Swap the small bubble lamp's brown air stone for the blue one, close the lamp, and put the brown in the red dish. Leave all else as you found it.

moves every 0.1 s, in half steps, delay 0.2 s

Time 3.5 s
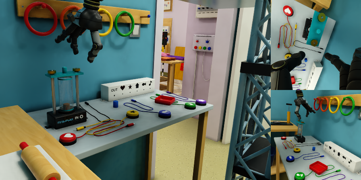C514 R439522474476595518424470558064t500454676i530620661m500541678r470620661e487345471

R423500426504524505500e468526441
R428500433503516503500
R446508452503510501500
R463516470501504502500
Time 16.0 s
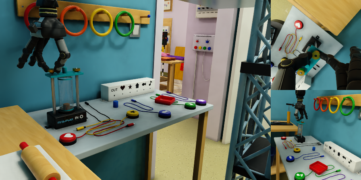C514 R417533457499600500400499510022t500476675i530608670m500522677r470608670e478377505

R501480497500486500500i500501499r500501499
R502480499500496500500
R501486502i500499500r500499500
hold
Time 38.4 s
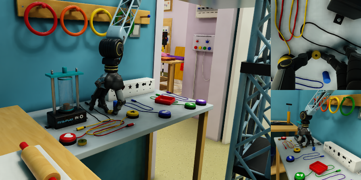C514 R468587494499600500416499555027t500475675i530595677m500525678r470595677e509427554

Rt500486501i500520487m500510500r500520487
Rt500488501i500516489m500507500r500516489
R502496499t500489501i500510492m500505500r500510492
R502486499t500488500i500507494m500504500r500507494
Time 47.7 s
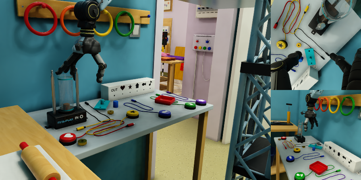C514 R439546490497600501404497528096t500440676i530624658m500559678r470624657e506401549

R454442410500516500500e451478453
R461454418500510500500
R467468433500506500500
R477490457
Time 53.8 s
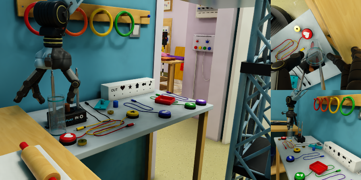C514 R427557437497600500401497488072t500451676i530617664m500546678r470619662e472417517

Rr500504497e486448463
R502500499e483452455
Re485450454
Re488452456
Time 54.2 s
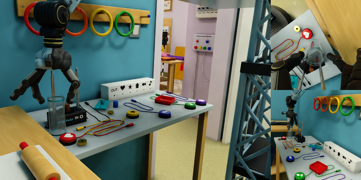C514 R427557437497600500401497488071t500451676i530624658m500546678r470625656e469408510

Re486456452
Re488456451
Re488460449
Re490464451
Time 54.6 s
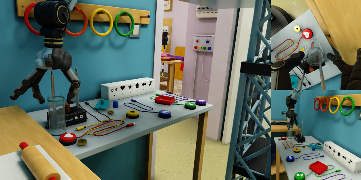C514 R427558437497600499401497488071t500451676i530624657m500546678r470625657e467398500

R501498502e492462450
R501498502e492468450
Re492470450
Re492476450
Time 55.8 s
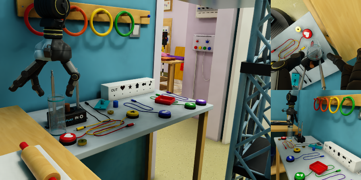C514 R427547437497600496400496494071t500452676i530624657m500546678r470625657e468378485

R500446519454554509500e563474608
R503454516454556513500e559472584
R504464518459552516500
R504470518464546518500
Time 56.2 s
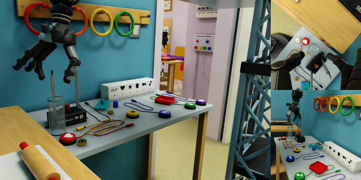C514 R426535439484594471405494531071t500452676i530624657m500546678r470625657e480372504

R504474520466542519500e510460472
R504478520471540522500e501476472
R504480526474540523500e499494490
R507484534475544527500e501520529
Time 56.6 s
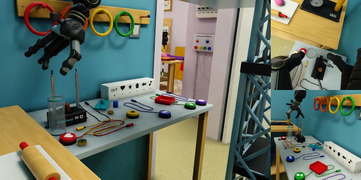C514 R427530443461582458420493560071t500452676i530624657m500546678r470625657e483364500

R511490539475548531500e510556581
R516502549478548535500e510586602
R523512558482544535500e504604596
R531528562488532527500e504600583
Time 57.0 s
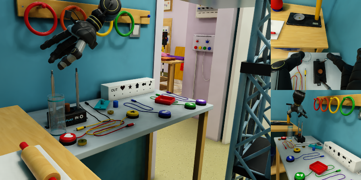C514 R428527451432564464446491584071t500452676i530624657m500546678r470625657e484373512

R540544565e516586575
R548562564497504505500
R553578558
R533586536
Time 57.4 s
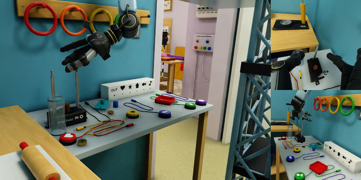C514 R435535465420553471460489591071t500452676i530624657m500546678r470625657e487390527

R499586511e490590522
R470580493
R453576484
R455562483
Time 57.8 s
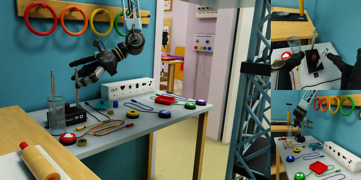C514 R437552469420552471460490591071t500452676i530624657m500546678r470625657e485409532

R466544486
R483524493
R492510496
R497502499
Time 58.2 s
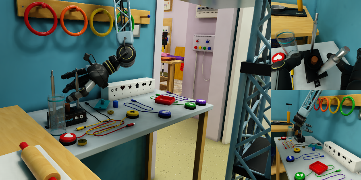C514 R429562466420552471460490591071t500452676i530624657m500546678r470625657e481418529

R498500501
hold
hold
R503516501t500502500m500498500
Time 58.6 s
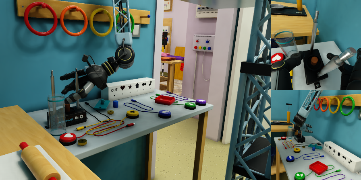C514 R429563466420553471460489591071t500452676i530624657m500546678r470625657e480418528

R503532503t500506500m500495500
R503538503t500509500m500491500
R501532502t500511500m500489500e501536508
R500526500t500512500m500488500
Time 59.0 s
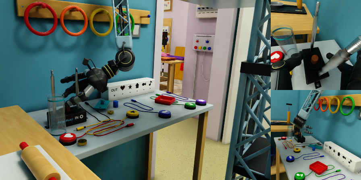C514 R429568467420553471460489591063t500456676i530624657m500542678r470625657e480423528

R500520500t500512500m500488500
R500512500t500512500m500488500
R500506500t500512500m500488500
Rt500512500m500488500
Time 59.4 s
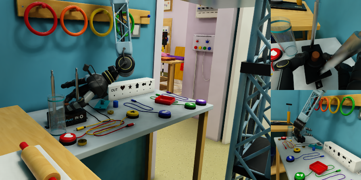C514 R429573467420553471460490591036t500469676i530624657m500528678r470625657e480428529

Rt500502500m500499500
Rt500507498i500498502m500489496r500498501
Rt500516493i500493506m500474488r500495504
R500498500t500526488m500460479r500492507
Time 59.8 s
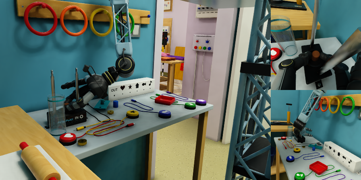C514 R429573467420553471461489591022t500476676i530624657m500521678r470624658e480428529

R500492500t500527488i500492506m500461479r500493506
R500484500t500527488i500492506m500461479r500494504
R500472500i500492506r500494504
R500460500i500492505r500495503
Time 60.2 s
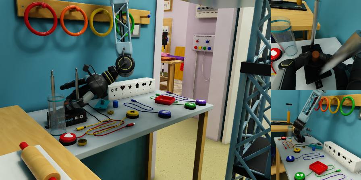C514 R429571467420553471460489591018t500477675i530615665m500519677r470613667e480427529

R502444499i500492505r500493504
R500430500i500492505r500493504
R500414500i500492505r500493504e515416501
R500400500i500492504r500493504e524404503
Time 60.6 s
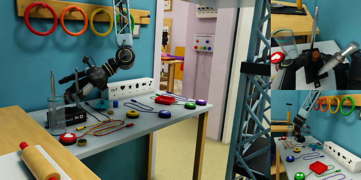C514 R429560467420553472461489591018t500477675i530606671m500519677r470606671e481416528

R501386502e528384495
R500380500e532378488
R505390503i500496501r500497501e539388489
R513408508
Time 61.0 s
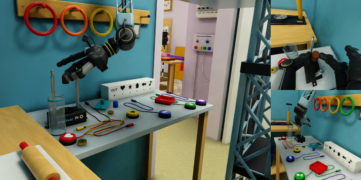C514 R429538467420553472461489591018t500478675i530598675m500519677r470599675e486392527

R538444525498498501500
R562478541498494501500r500497501
R582514557498490501500e557512565
R590536563498486501500e562534579
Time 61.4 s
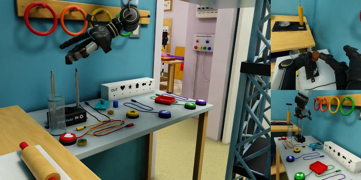C514 R437525471421553470459490591018t500478675i530594676m500519677r470597676e495378529

R593550564500484500500e561548577
R589558561500480500500e556552568
R587564560500478500500e549554560
R585568561500478500500
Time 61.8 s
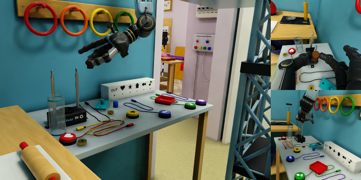C514 R456533484424553462449489586018t500478675i530594676m500519677r470595676e507386544

R584570557500478500500
R581574554499478498500
R576578553499480498500
R574582552499482498500e515574527
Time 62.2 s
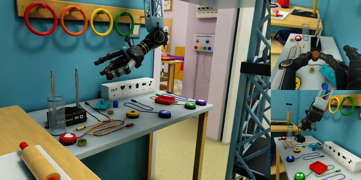C514 R473548496431552450436489576018t500478675i530594676m500519677r470595676e516398554

R569588549500484500500e509582522
R563592545500486500500
R549594534500490500500
R538592525501494497500
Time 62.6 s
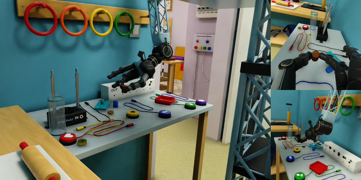C514 R488566505437552442428489568018t500478675i530594676m500519677r470595676e519416560

R519576513e499570504
R508556504e495552497
R500534500502500499500
R500520500
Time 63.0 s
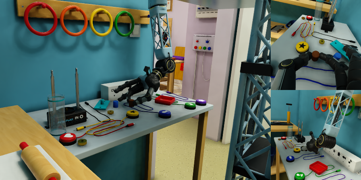C514 R494583509439552440426490566018t500478675i530594676m500519677r470595676e521432561

R500512500
R499508498
R500504500
hold
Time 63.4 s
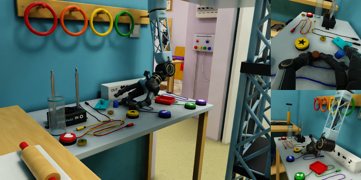C514 R494586509439552440426489566018t500478675i530594676m500519677r470595676e521435561

hold
Rt500520492m500470486
R500500500t500507498m500489497
Rt500499500m500500501
Rm500501500
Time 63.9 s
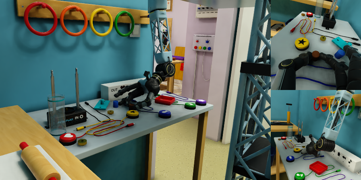C514 R494586509439553440426489566018t500478675i530594676m500519677r470595676e521435561

Rt500499500
Rt500499500m500500499
Rt500497500i500502499m500502499r500502499
Rt500492500i500511495m500507499r500507497
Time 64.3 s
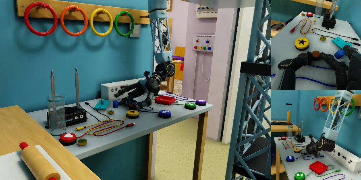C514 R494586509439553440426489566023t500476675i530594676m500522678r470595676e521435561

Rt500490500i500520489m500510500r500521488
Rt500493500m500508500r500519489
Rt500497500i500516490m500504501r500521486
R500496500t500498500i500512491m500502500r500513490
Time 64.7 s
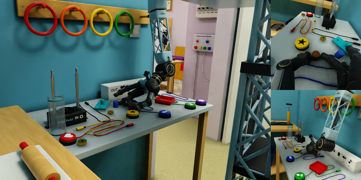C514 R494586509439553440426489566037t500468675i530608669m500529677r470607670e521435561

R500488500t500495500i500509492m500505500
R500478500t500492500m500508500r500504496
R499460498500502500500t500489500i500503497m500511500
R498448501500512500500t500489500i500503497m500511500
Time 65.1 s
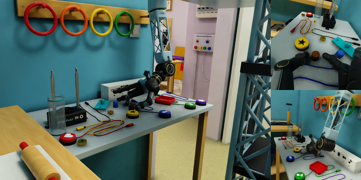C514 R494584509439553440426490566045t500465676i530619662m500533678r470623659e521432561

R490446503500530500500i500503497r500501499e542456518
R485452505500548500500i500503497e563472526
R477464507498560501500i500504497e575492530
R473476509501566502500i500505496e570514528
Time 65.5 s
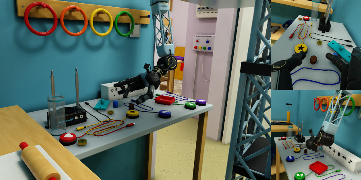C514 R492574509432553450436490576067t500454676i530617664m500544678r470624657e529423565

R471490509501568502500
R470496510500568500500i500505496
R466502511500568500500i500505496
R461506511501570502500
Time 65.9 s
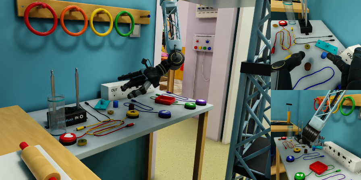C514 R486570512416553486478490597069t500453676i530621661m500545678r470624657e541428569

R460512513503564501500
R459518516502556499500
R465520514502540499500
R475524508500520500500e497550490
